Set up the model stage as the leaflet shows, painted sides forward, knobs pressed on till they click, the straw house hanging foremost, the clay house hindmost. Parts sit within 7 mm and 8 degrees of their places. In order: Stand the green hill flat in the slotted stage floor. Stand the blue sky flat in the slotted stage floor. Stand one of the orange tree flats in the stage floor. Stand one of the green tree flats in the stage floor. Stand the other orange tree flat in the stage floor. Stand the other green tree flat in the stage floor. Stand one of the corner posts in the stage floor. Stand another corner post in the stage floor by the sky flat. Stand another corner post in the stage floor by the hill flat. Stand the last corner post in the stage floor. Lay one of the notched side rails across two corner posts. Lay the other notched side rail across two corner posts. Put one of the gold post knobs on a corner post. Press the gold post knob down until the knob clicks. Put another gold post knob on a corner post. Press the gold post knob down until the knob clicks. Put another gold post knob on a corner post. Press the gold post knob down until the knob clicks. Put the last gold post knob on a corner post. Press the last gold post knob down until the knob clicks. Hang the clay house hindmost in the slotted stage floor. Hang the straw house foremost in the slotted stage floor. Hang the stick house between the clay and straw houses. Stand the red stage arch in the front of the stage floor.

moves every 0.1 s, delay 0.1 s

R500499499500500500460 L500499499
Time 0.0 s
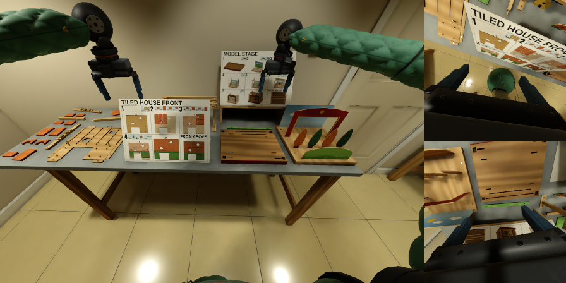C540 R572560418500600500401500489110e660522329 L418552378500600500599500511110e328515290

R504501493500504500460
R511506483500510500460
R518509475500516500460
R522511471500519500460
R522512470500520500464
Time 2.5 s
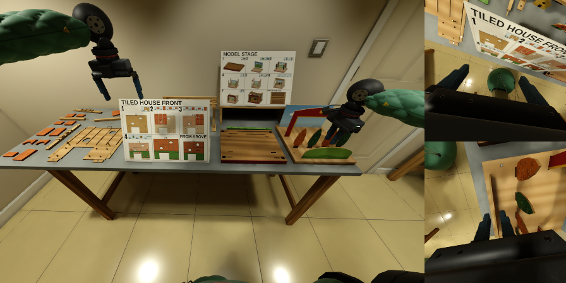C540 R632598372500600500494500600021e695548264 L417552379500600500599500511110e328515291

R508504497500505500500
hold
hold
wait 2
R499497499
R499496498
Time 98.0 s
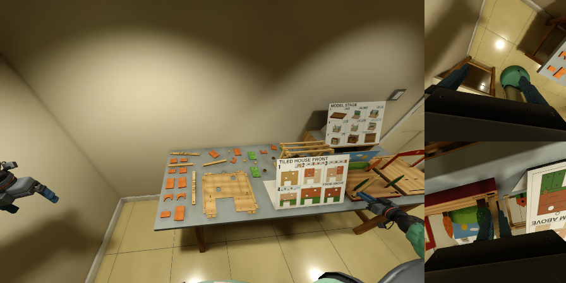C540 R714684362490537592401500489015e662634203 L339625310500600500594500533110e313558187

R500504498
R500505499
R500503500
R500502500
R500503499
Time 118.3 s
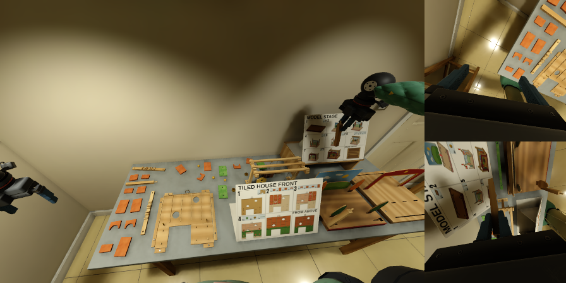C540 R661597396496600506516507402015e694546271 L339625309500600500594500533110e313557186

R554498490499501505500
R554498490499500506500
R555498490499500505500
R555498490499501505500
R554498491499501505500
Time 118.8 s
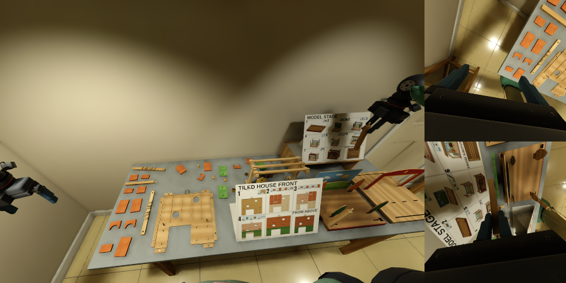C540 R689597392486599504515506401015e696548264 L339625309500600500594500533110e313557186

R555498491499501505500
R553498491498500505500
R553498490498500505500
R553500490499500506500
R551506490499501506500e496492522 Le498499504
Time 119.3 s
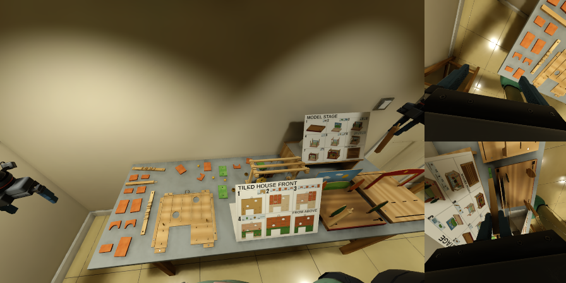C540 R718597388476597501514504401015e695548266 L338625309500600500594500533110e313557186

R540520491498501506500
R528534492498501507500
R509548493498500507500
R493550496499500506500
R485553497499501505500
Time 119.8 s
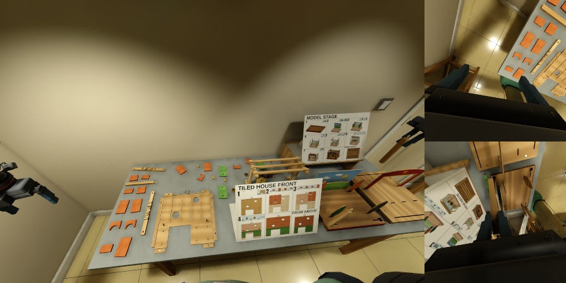C540 R732614385463593498512503401015e693548275 L338626309500600500594500533110e313558186

R483552497499501505500
R483552497498501505500e495507519
R482552497498500506500e493507522
R483551497499500506500e492510523
R484550497499500505500e492515524
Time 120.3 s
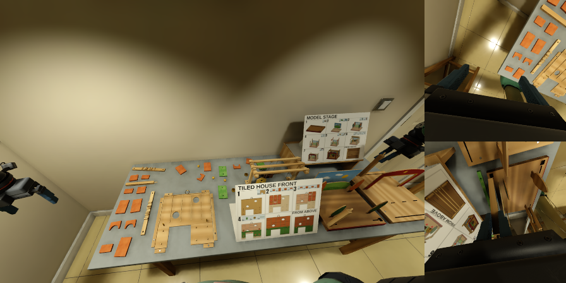C540 R724642384454589495512501401015e691551281 L338625309500600500594500533110e313558186

R489542497499501503500e492513523
R493533498
R497517498
R498505498500500500500
hold
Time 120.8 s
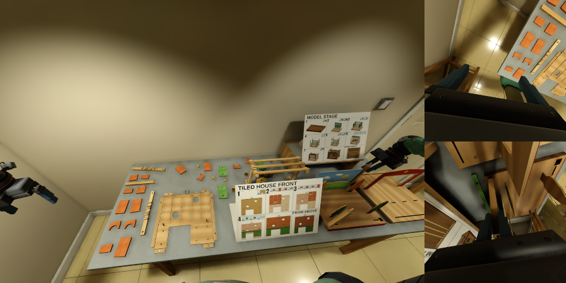C540 R720659383451587495510500401015e688557288 L338625309500600500594500533110e313558185

hold
hold
hold
R499497499
R499497500
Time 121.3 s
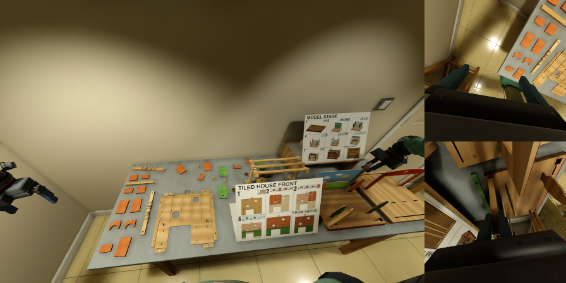C540 R720659383450587495511500401015e688557289 L338625309500600500594500533110e313558185

hold
R499497499
hold
hold
R499500498
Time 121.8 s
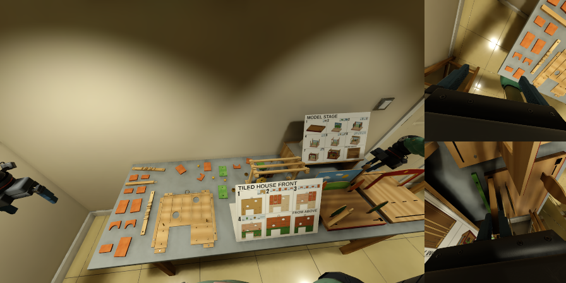C540 R720659383450587495511500401015e688557289 L338625309500600500594500533110e313558185

R499503498
R499503498
R499502499
R499501499
R499502499
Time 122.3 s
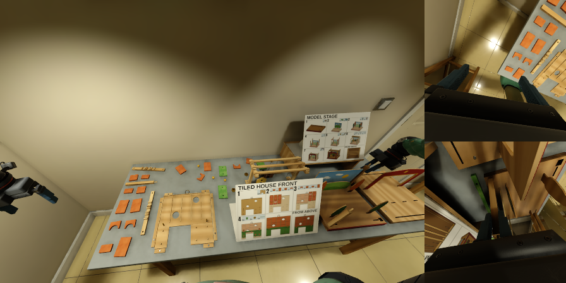C540 R720661383450587495511500401015e688557289 L338625309500600500594500533110e313558185

R499502499
R499501499
R498500499
hold
hold
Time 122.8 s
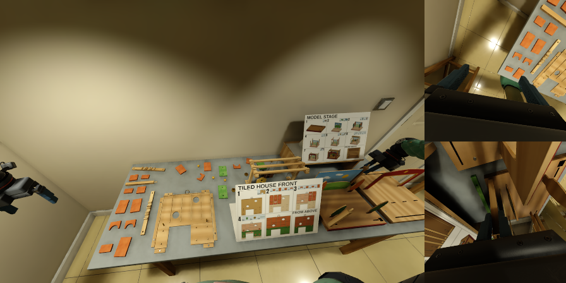C540 R720663383450587495511500401015e687558290 L338625309500600500594500533110e313558185

hold
hold
R499501499
R499504499
R499503499
R499500499501500500514
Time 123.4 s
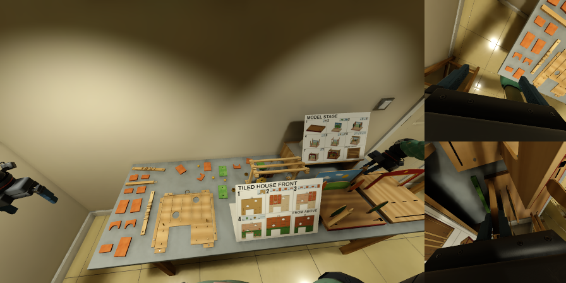C540 R720665383451587494511500401015e687559291 L338625309500600500594500533110e313558185

hold
hold
R499498499500500500500
R501495499
R505485499
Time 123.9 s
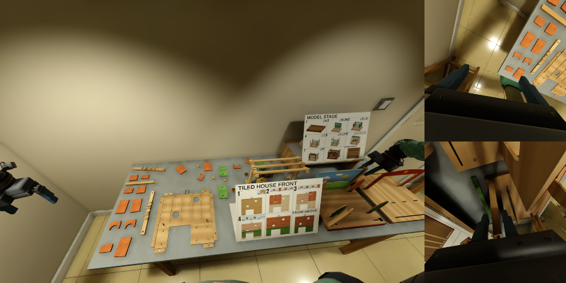C540 R720665383450587495511500401029e687559291 L338625309500600500594500533110e313558185

R509472499501499500500
R509459499502497501500
R505452499504494501500
R497446499506490502500
R488444499507487503500
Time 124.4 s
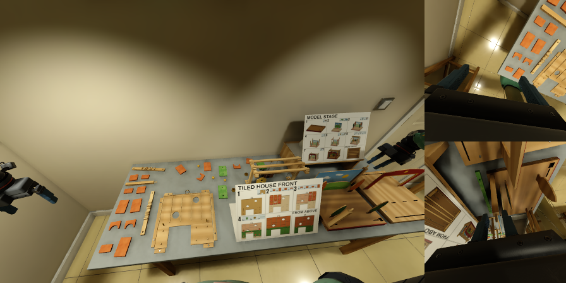C540 R724648383450586495516504401029e689555287 L338625309500600500594500533110e313558185

R472451499508484503500
R458463499509484503500
R447478500509485503500
R442489500508486504500
R439496500508487504500
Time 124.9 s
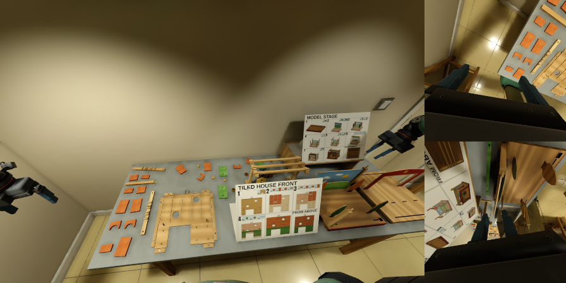C540 R706629384447585494541520411029e694551272 L338625309500600500594500533110e313558186

R438498500508487504500
R439499500508488503500
R438499500508488503500
R439499499508488503500
R438498500508488504500
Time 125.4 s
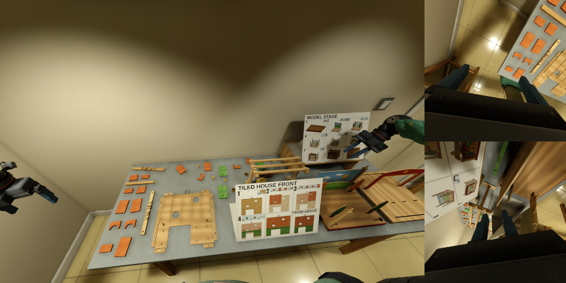C540 R675629384444583494558534426029e695551266 L339625309500600500594500533110e313558186

R439498500508488504500
R438499500508488503500
R439499500509488503500
R440499500509489503500
R440498500509489504500e497496516 Le498499504
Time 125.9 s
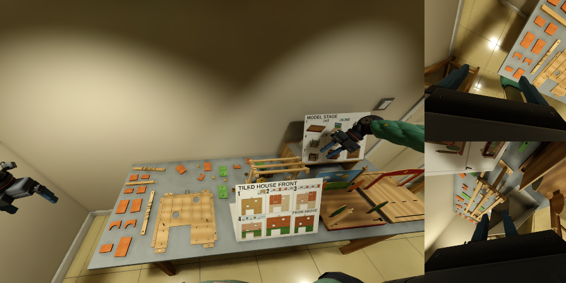C540 R645629384441581493570547446029e695551267 L339625309500600500594500533110e313558186

R439498500508488504500
R439497500509488503500
R439500499509489503500
R441498499509489503500e494497525 Le498499504
R440498500509489503500e493496529
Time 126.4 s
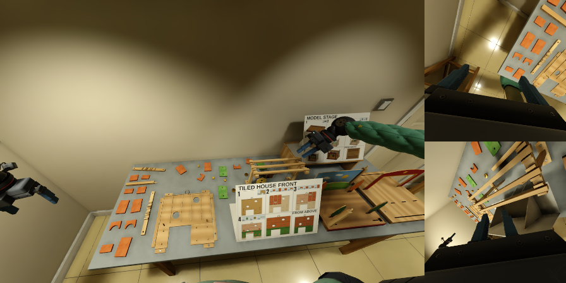C540 R614630384438578493576557469029e694551274 L339626309500600500594500533110e313559186

R439497501509489503500e490496532
R443499499508489503500e490498532
R465498499505493502500e493498521
hold
hold
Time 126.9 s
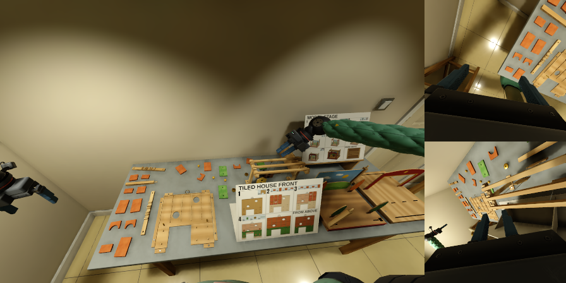C540 R589628384436577492577563489029e690549286 L339625309500600500594500533110e314558185

R502499498
hold
hold
R501500500
R502500500
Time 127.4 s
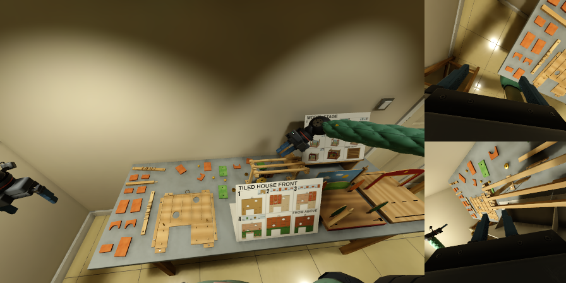C540 R589628384436577492577563489029e690549287 L339625309500600500594500533110e313558186

R502500499
hold
hold
hold
R476499499504496501500
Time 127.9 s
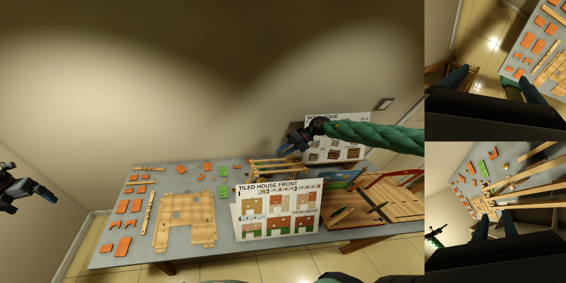C540 R590629384436577492577563489029e690549286 L339625309500600500594500533110e314558185

R452499500508491502500
R438498501510488503500e485499540
R439498501510489503500e481497540
R441498500510489503500e481498540
R440497499510489503500e479500543 Le498495504
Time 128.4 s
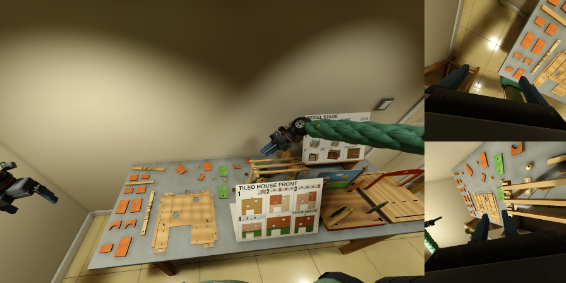C540 R565629384434575492574566510029e685549299 L339625309500600500594500533110e314558185

R442498499510490503500e476501542
R442498500510490504500e474501543
R441499500510489504500
R442498501510489503500
R441499500510490503500
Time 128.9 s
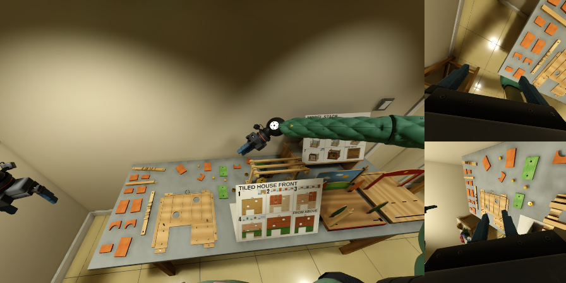C540 R534629384432573492566566536029e673549319 L339625309500600500594500533110e314557185

R443498500510490503500e466502541
R442498500510490503500e462502541
R441498500511490503500e457505542
R442500500511490504500e458506539
R442502499511490504500
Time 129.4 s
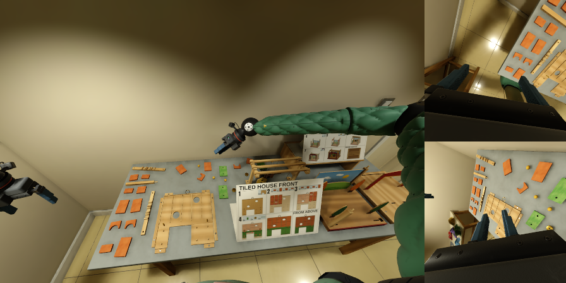C540 R504628384430571492554561558029e655550339 L339625309500600500594500533110e314557185

R444508500511490503500
R444513500511489503500
R448521500511490503500
R450527499511490504500
R452530500511490504500e451528524
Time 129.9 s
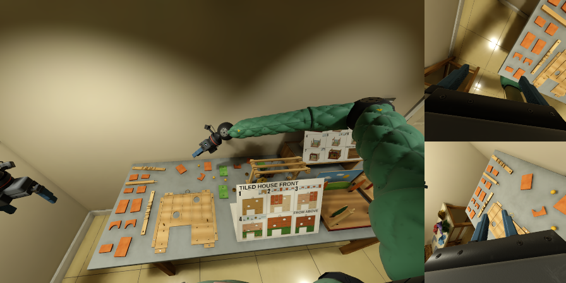C540 R475635384427568491538550578029e633554355 L340624308500600500594500533110e315557184

R454533500511491503500e451530521
R453535500511491503500e451533518
R455535500511491503500e453536514
R455534500511491503500e453536511
R454535500512491503500e452539508
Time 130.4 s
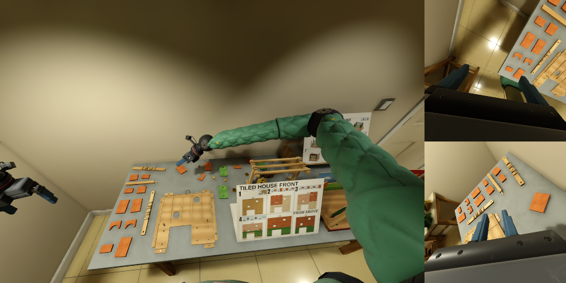C540 R450653384425565491520536591029e610569365 L340625308500600500594500533110e315557184

R454536500512491503500e451541505
R454535501512491504500e450542502
R454534501511491504500
R454535500511492503500
R456535500512492503500
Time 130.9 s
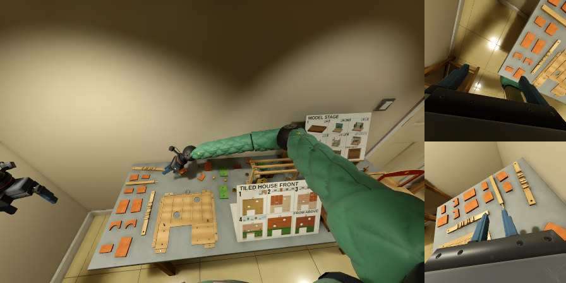C540 R426672384422562490502519598029e587588366 L340625308500600500594500533110e315557184

R457533501512492503500
R461531500510493503500
R467525500509494502500
R482515500
hold
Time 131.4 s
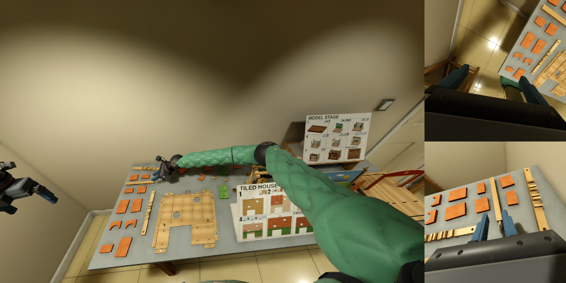C540 R405687384421560490489501599029e566608361 L340625308500600500594500533110e316557184

R502499500501500500500
hold
hold
hold
hold
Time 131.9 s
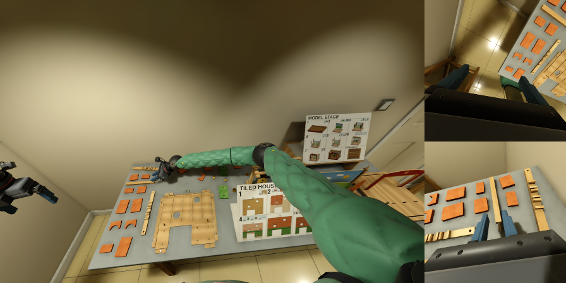C540 R405688384421561491488500599029e564609360 L340625308500600500594500533110e315557185

hold
R501497499
hold
hold
hold
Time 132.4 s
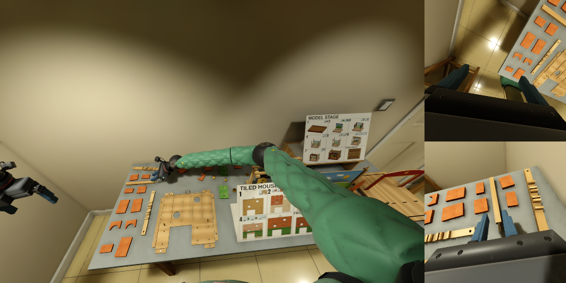C540 R405688384421561491489500599029e564609360 L341625308500600500594500533110e316557184

R496507499
R491515499
R490521498
R495520499500501501500
R499514499
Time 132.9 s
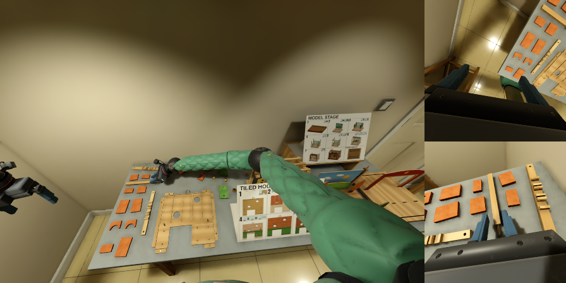C540 R402695384421561491488500599029e560614358 L340625308500600500594500533110e316557185

R501509499
R501502499
R501501499
R501500499
R501499499
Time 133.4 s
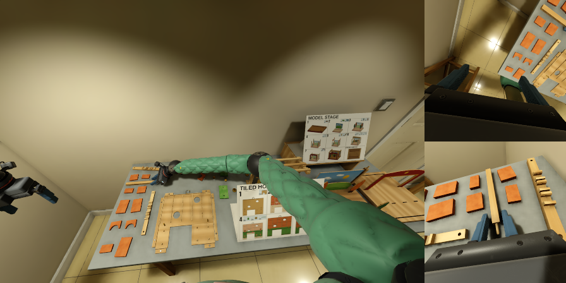C540 R401699384420560491489500599029e558618355 L341625308500600500594500533110e315557185

hold
R501498499500500500471
R501498499
hold
hold
R501491499
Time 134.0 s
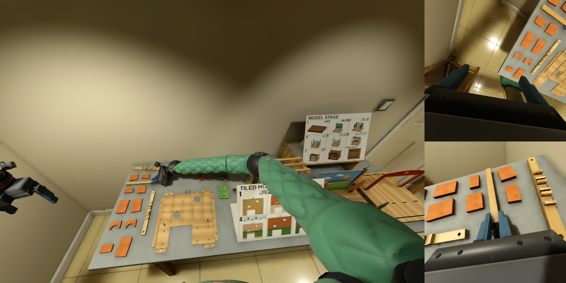C540 R401699384421560491489500599015e558618355 L341625308500600500594500533110e316557185

R501479499
R502464499501500498500
R502452499501500495500e496451524
R501443499501500494500e493440527
R501441499500499493500e491441523
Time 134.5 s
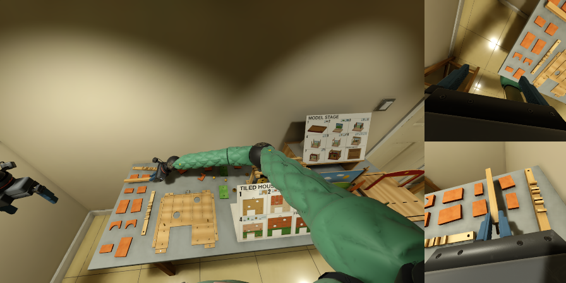C540 R402687384422562492490500599015e560605362 L341625308500600500594500533110e316557184

R502441498500499493500e492445518
R502440499500500492500e492447514
R502440498501500492500e491450511
R502441498501499493500e492454508
R502440499501499493500
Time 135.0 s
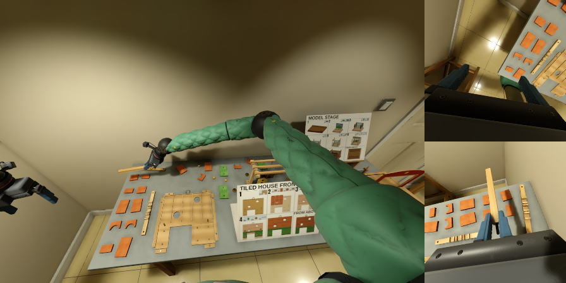C540 R402658384431572493489500599015e559573372 L341625308500600500594500533110e316557184

R503440499500500493500
R503440499500500493500
R505440498501500493500
R513444498501500492500
R525450496501500491500e507457498
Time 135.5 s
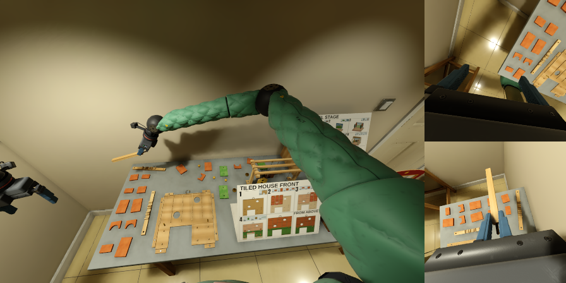C540 R404628384441580493489500599015e558548374 L341625308500600500594500533110e316557184

R539462494500500491500
R552475493501500491500
R560489492500500491500
R562496492500500492500
R561500492500500493500e535490495
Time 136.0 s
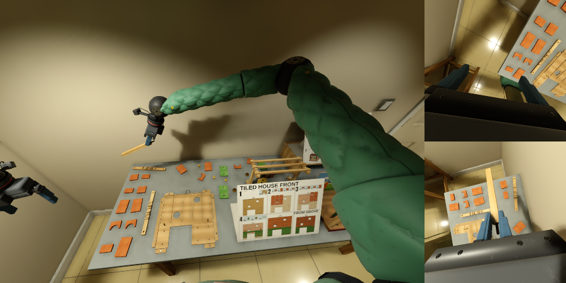C540 R424611382454589495489500599015e572528373 L341625308500600500594500533110e316557185

R562501493501500493500e537487493
R561501492501499492500e536489492
R562501491500500492500e538490490
R563501491500500492500e538492489
R563500492500500492500e537492488
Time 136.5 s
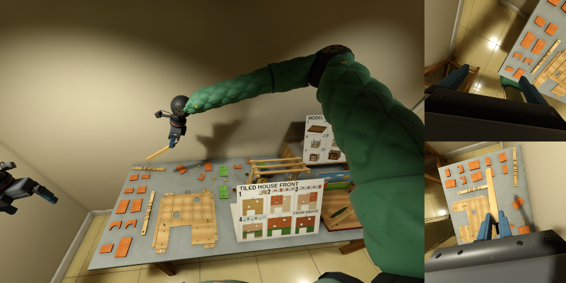C540 R454612378465594497489500599015e593520368 L340625308500600500594500533110e315557184

R549500493500500494500e529494490
R525500496500500497500
R508501498
hold
hold
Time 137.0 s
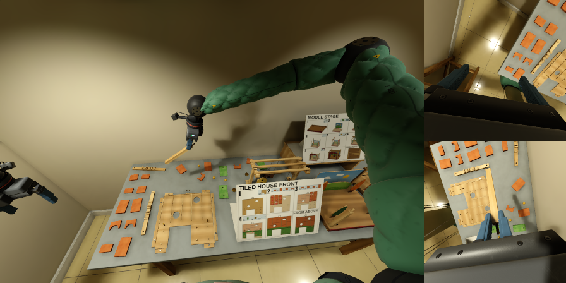C540 R472612377473596497489500599015e605516364 L340625308500600500594500533110e314557185

hold
hold
R504498498
hold
hold
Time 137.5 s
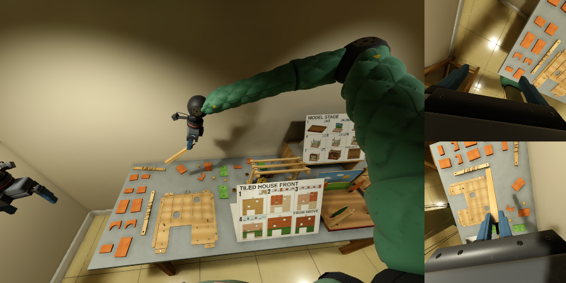C540 R473612376473596497489500599015e606516363 L340625308500600500594500533110e315557184

hold
R524500496500500497500
R549500493501500494500
R564498491501500494500e538494482
R563498490501500493500e536492481
